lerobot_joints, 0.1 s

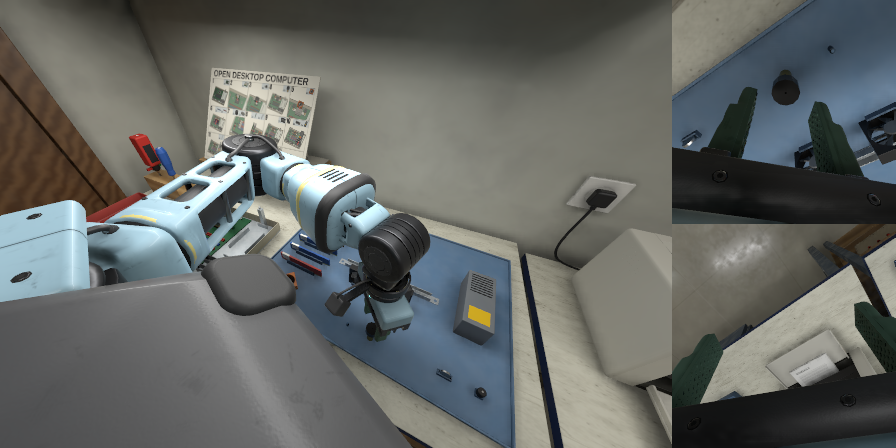R joints 28 117 38 114 -49 108 -140, 331 -374 400, 0 0 -100, 0 100 0, 110. L joints 115 46 -93 132 84 -87 61, 368 164 85, -1 0 -100, 44 90 0, 44. Torso joints 379. Base. Head 49 41. Camera 179 63 509, 49 56 -66, 75 -66 0
{"right_j1.pos": 27.8, "right_j2.pos": 116.8, "right_j3.pos": 37.9, "right_j4.pos": 113.7, "right_j5.pos": -49.0, "right_j6.pos": 107.7, "right_j7.pos": -140.0, "right_grip.pos": 100, "left_j1.pos": 114.9, "left_j2.pos": 45.7, "left_j3.pos": -93.1, "left_j4.pos": 132.3, "left_j5.pos": 84.0, "left_j6.pos": -87.4, "left_j7.pos": 60.5, "left_grip.pos": 40, "t1.pos": 379.0, "forward.pos": 0.0, "left.pos": 0.0, "turn_left.pos": 0.0, "pan.pos": 48.8, "tilt.pos": 41.3}

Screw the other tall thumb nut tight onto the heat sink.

{"right_j1.pos": 27.7, "right_j2.pos": 116.8, "right_j3.pos": 38.0, "right_j4.pos": 113.7, "right_j5.pos": -48.9, "right_j6.pos": 107.7, "right_j7.pos": -140.0, "right_grip.pos": 100, "left_j1.pos": 113.6, "left_j2.pos": 45.9, "left_j3.pos": -93.8, "left_j4.pos": 132.4, "left_j5.pos": 82.2, "left_j6.pos": -86.7, "left_j7.pos": 60.4, "left_grip.pos": 40, "t1.pos": 379.0, "forward.pos": 0.0, "left.pos": -0.3, "turn_left.pos": 0.0, "pan.pos": 48.7, "tilt.pos": 41.3}
